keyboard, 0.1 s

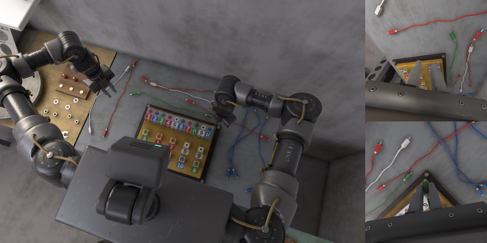R 124 1100 355, 5 100 5, 65 1 -76, 13. L -352 1041 465, 22 95 -21, 69 0 73, 21. Base. Camera 1238, -4 95 30, 100 4 0

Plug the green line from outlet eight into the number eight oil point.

R> a4 r1 s15 k2 e3 j3 x13
